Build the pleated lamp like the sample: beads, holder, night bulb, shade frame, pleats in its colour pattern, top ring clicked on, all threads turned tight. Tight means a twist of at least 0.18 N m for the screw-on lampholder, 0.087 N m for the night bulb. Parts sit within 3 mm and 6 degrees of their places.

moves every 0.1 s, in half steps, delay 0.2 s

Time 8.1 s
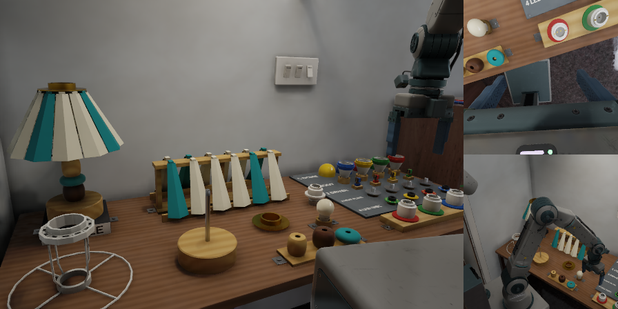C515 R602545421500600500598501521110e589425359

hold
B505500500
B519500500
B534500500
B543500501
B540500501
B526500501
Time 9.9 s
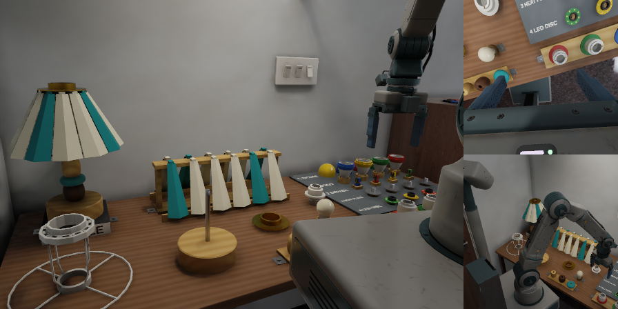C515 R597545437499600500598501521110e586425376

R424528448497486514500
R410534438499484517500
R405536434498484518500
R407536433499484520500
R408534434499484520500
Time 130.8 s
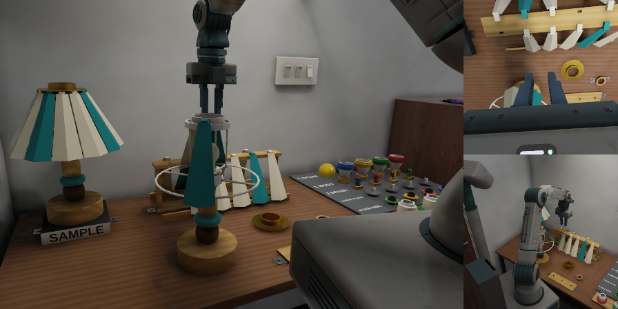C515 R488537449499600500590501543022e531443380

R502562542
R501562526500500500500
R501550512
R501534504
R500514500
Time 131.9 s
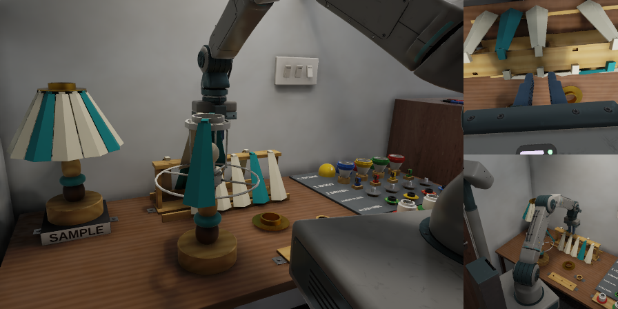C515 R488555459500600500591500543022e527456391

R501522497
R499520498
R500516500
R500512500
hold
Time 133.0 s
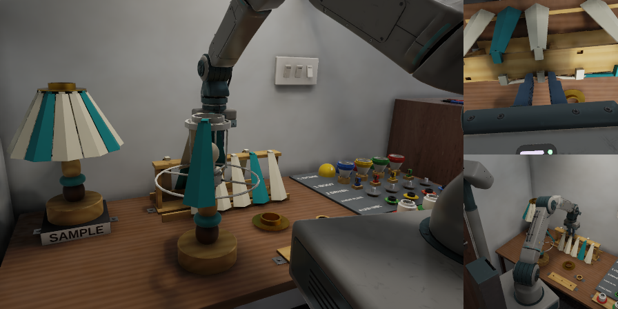C515 R488560459500600500591500542011e526458392

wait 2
R500492500e494498492
R500476500
R505448497
R514420488500496500500
R525402473500490500500
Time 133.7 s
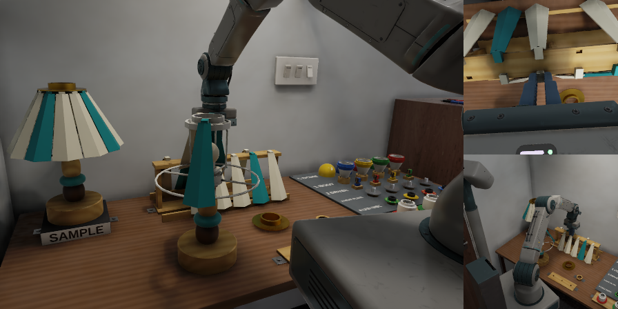C515 R488557459500600500590500543011e526456390

R535400459499482498500
R545406448499478498500
R551414439499476498500
R551420429497476499500
R551426425497476499500
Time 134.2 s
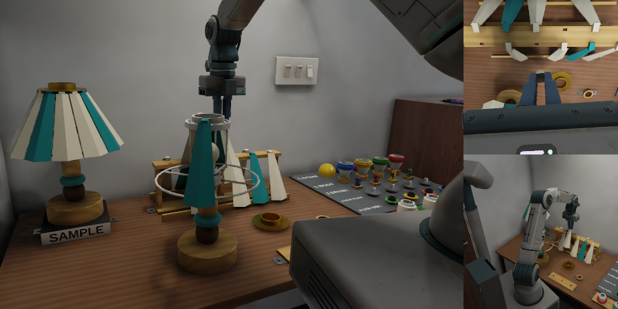C515 R498532448500600500583500555011e537438378

R547432420497478499500
R543436413500482500500
R535442404499488498500
R527448397
R517458392497502499500
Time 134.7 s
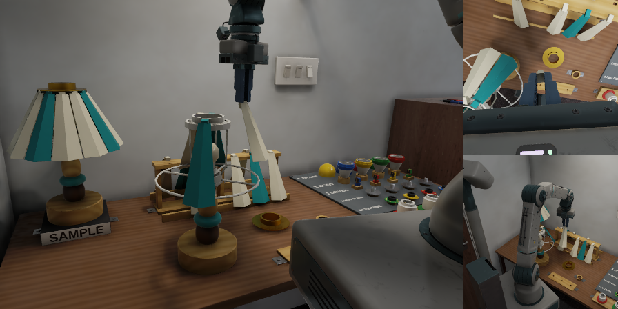C515 R509515427500600500573500569011e554422360

R506466390497506499500
R492478387497512499500
R474490390499518498500
R458506394499524498500
R444522405499530498500
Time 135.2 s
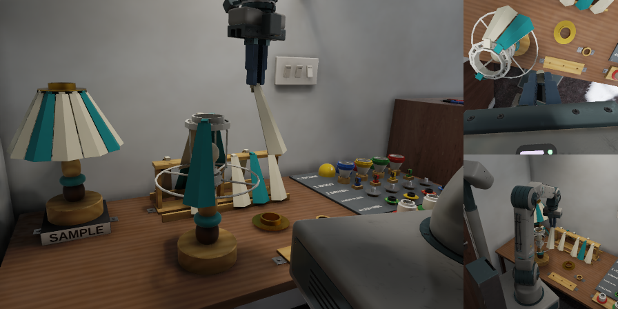C515 R509508400500600499577501564011e568416344

R437536424498530501500
R439544449498526501500
R453542474498518501500
R472532495500510500500
R488520503
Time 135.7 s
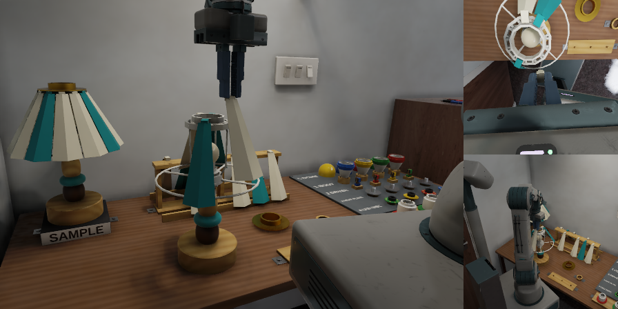C515 R497515383501600498589500546011e562417344

R495508503
R498502501
hold
hold
hold
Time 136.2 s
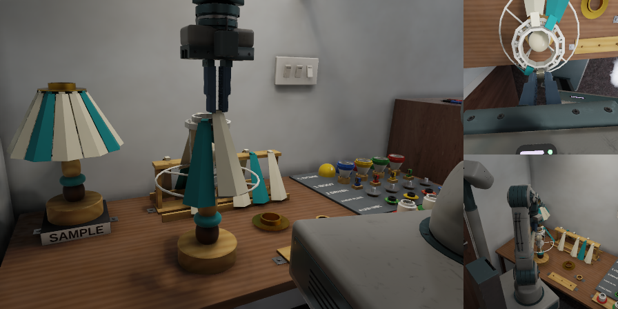C515 R494519383501600498590500544011e560418345

hold
R500502500
R501506502
R501510502
R500512500
R500510500
R500510500
hold
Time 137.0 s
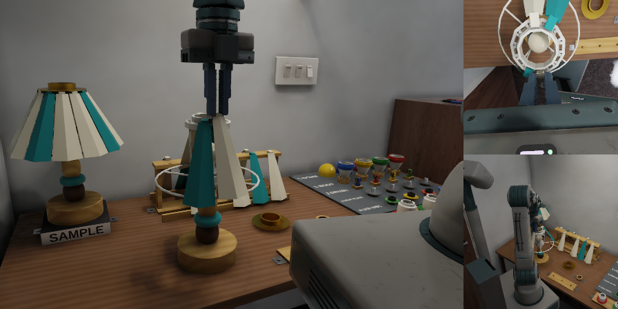C515 R494521383501600498590500544011e559418345

R500504500
hold
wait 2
R500500500500500500507
hold
hold
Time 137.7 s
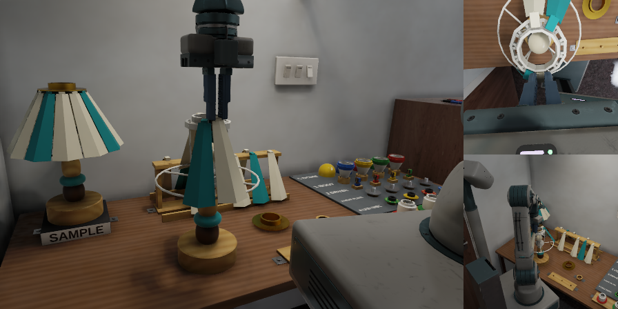C515 R494522384501600498590500544018e558418346

hold
R500492500
R500476500
R501464504500500500504
R499458513
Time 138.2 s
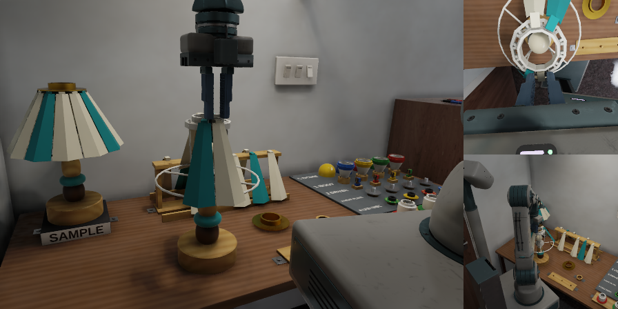C515 R494520384501600498590500544018e559418345

R496464534
R494478562500498500500
R491496588500496500500
R489510606e447520540
R486520613503498501500
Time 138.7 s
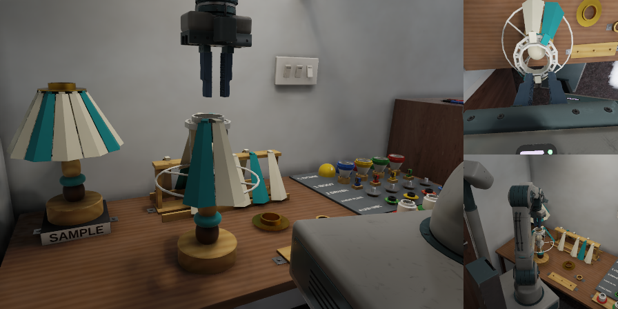C515 R492513395501600498589500545022e557419348

R486530613503498501500
R490540610
R491546609
R489552606
R488554604503502501500
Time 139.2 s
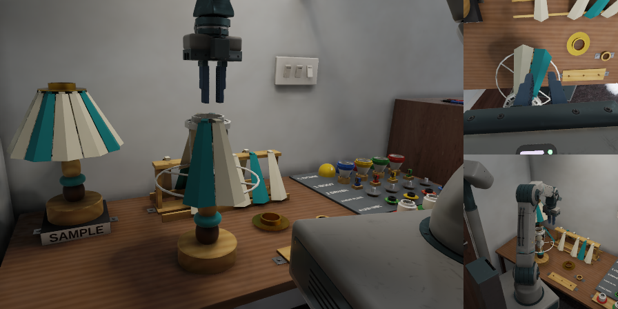C515 R489521422500600499589500546022e543427363

R490556603503504501500
R490556603
R490558603500502500500
R489560602500502500500
R489558592501502502500
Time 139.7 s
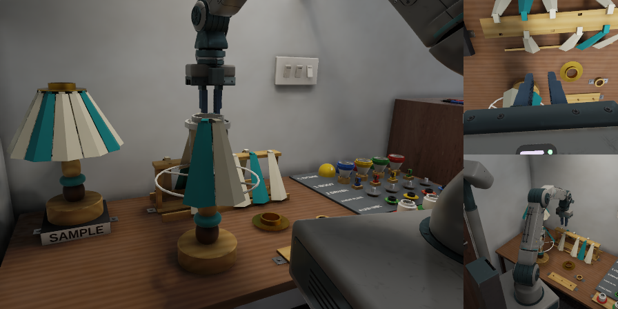C515 R486535449501600499590500544022e533443382

R491550576
R493548558503502501500
R497552538
R497554521
R499542510
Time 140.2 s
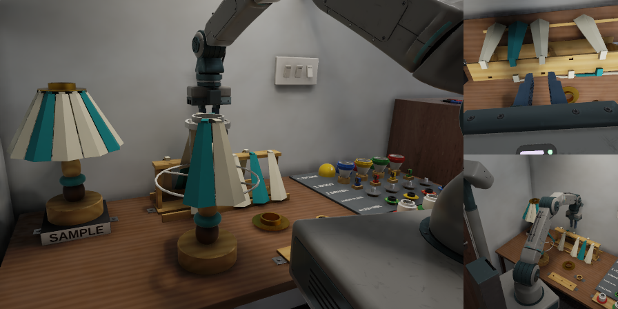C515 R484549466500600499590500543022e528461397

R499526503
R500512500
hold
hold
R500506500
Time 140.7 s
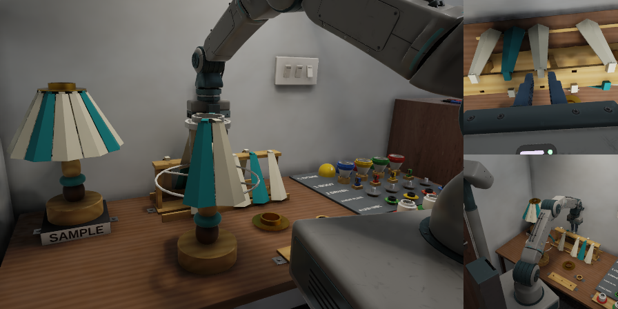C515 R484555468500600500590500543022e527464398

R500514500
R500518500
R501518502501502502500
R503516501
R502514499
hold
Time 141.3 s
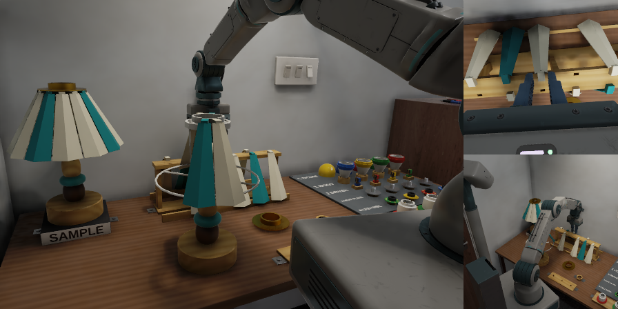C515 R484559468500600500591500542022e527465399

hold
hold
R500500500500500500488
hold
R500500500500500500497
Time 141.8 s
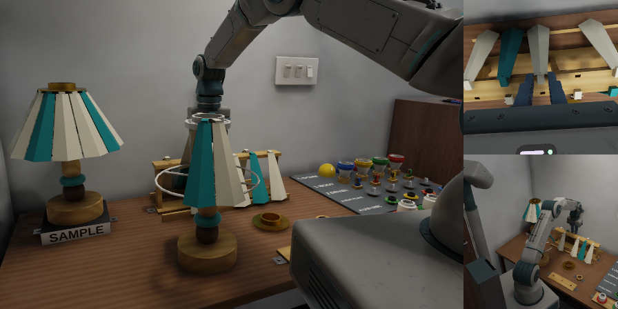C515 R484560468499600500591500542016e527466399

hold
R500490500
R500476500
R498448497500498500500
R494420492
R488398482500496500500
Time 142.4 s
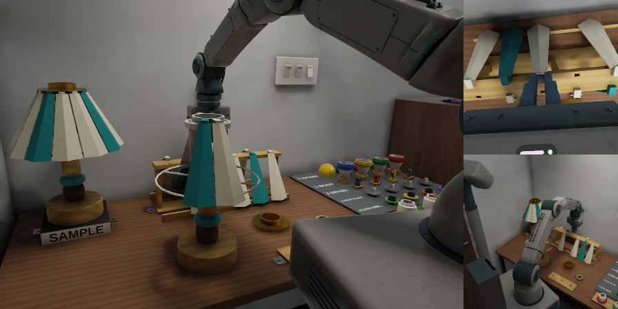C515 R484557468500600500591500542011e528464398

R481392472500496500500
R476394461500492500500e502454460
R475398452500490500500e502454456
R478408438500486500500e507448450
R480422420498480501500e513440443
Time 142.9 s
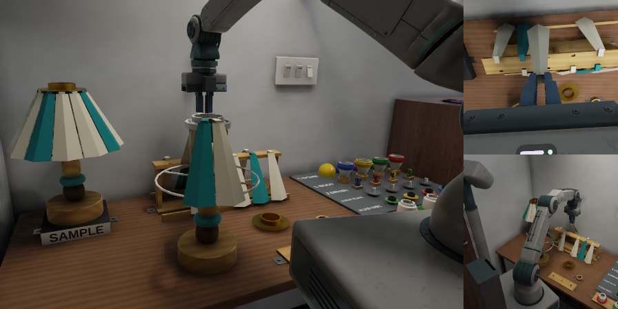C515 R480532461499600501589500546011e529452389

R484440405498476501500
R489456394500474500500
R493468389500474500500
R496476387500474500500
R500482385500474500500
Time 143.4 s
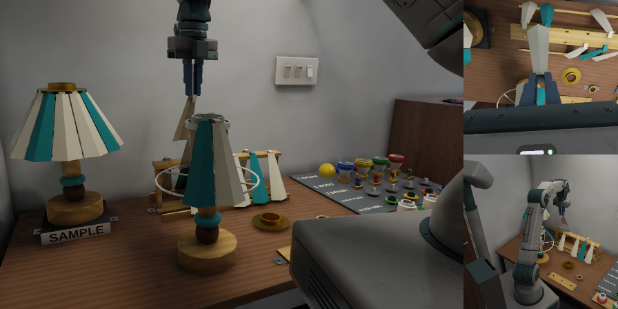C515 R476516439499600501578501562011e535436373

R500488385500472500500
R502492392500474500500
R504496406499478498500
R511508423499484498500
R519524439500490500500
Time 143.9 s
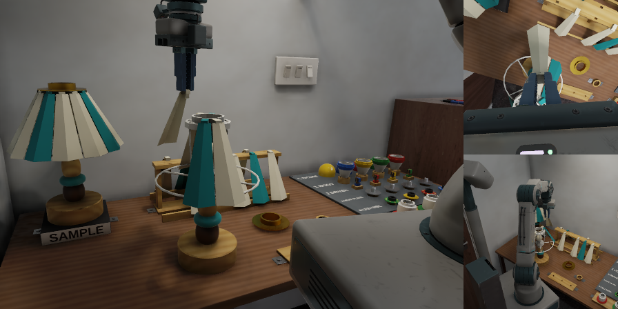C515 R476512411498600501562500578011e544426358

R524532457498494501500
R521528474
R513520487
hold
hold
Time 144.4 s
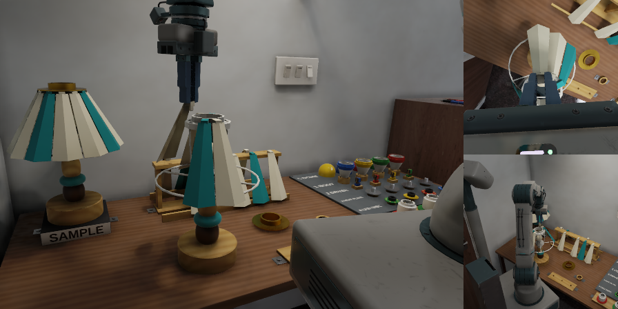C515 R481518399498600500557501582011e548423354

hold
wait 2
R502504499
R502510499
R502512499
R502510499
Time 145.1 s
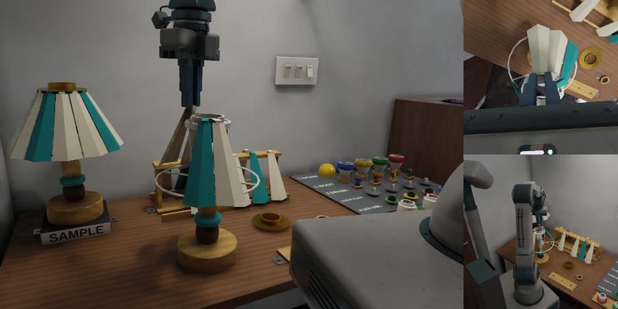C515 R481519398498600500557501582011e548423354

R500510500
R500508500
R500506500
hold
hold
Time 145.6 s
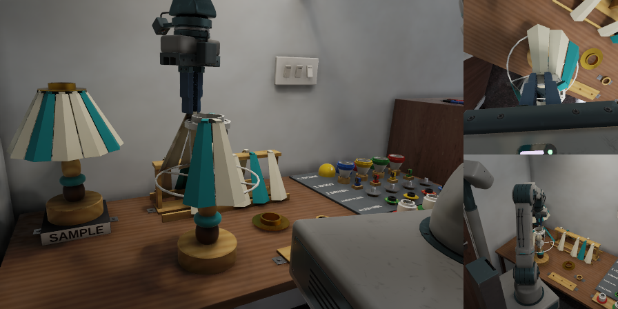C515 R481522398498600500557501582011e547423354

hold
R501500502502498499507
hold
R500500500500500500500
hold
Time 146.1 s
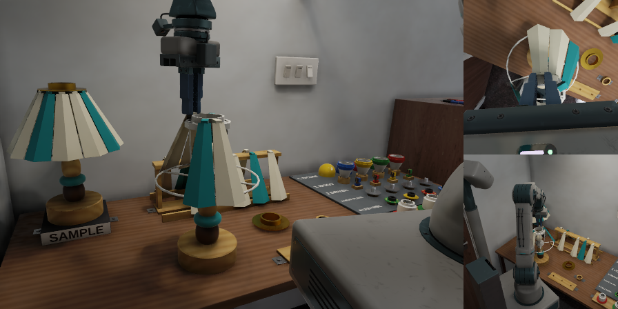C515 R481522398499600501556500583018e547423354

R500492500
R500478500
R502464503500500500504
R506458513500502500500
R510464529500506500500
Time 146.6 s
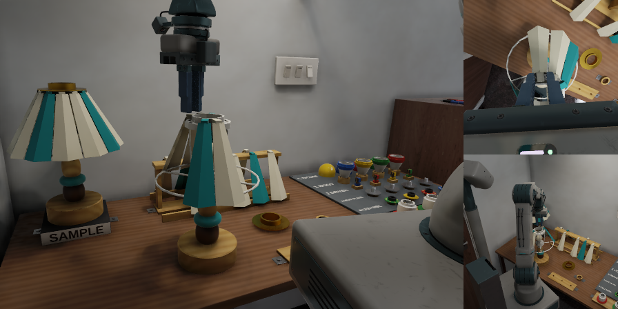C515 R481519398499600500556500583022e548423354

R517484554500512500500
R525504577500518500500
R530518595499522498500
R534524605499524498500
R535532606500524500500
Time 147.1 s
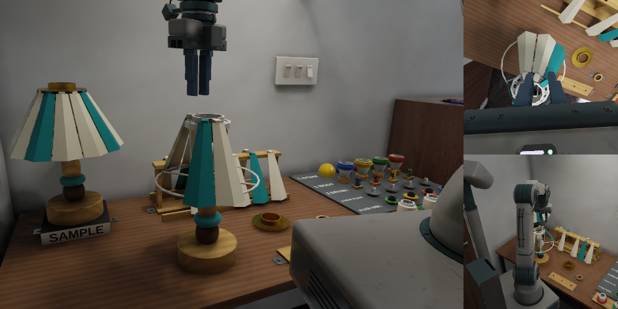C515 R485515411499600500564501577022e548424359

R534540605500524500500
R532550599500524500500e471538553
R530558595502522499500
R529562594502522499500
R530564591500520500500
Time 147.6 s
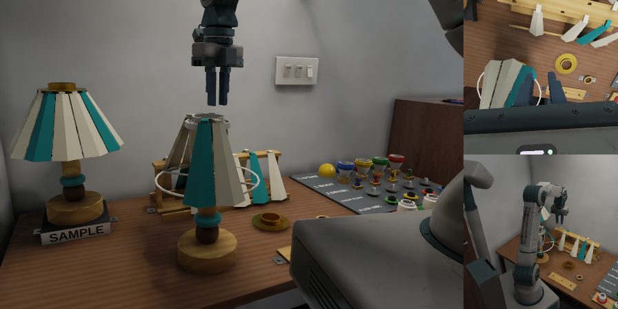C515 R493525436499600499579501562022e541433373

R531568590500520500500
R526568581503518501500
R522562569503518501500
R517558554500514500500
R513560537500508500500
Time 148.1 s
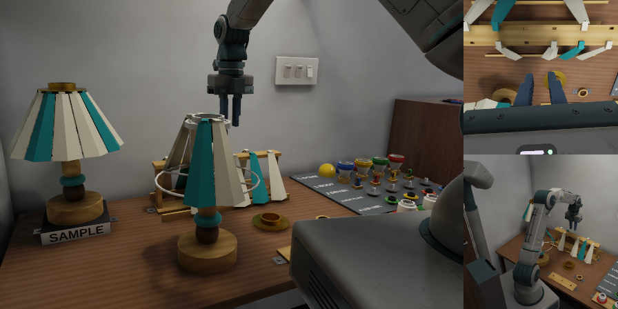C515 R500541458500600500588500548022e537446389

R506558520500504500500
R502544506
R501524502
R502510499
hold
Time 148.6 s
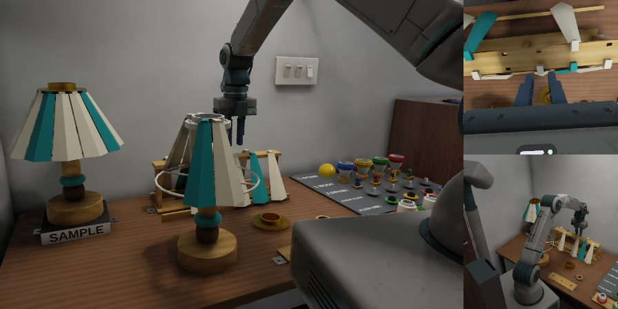C515 R502554465500600500591500542022e535454396

hold
R500500500
R500502500
R500512500
R497522499
R497526499
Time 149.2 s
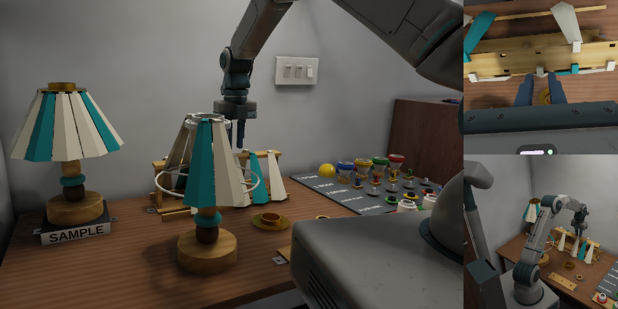C515 R502556465500600500591500542022e535454396

R500522500
R502512499
hold
hold
R500500500500500500488
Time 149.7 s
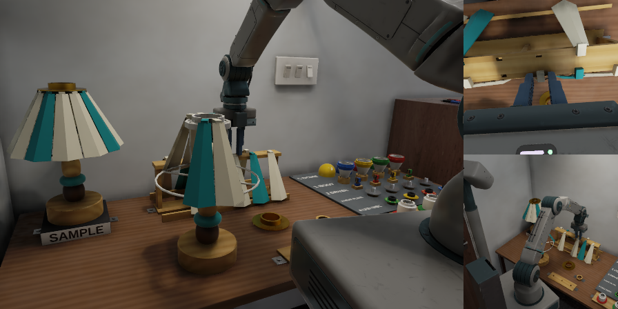C515 R502560465500600500591500542022e534456397

hold
hold
R500500500500500500497
R500494500
R500480500
R502458499
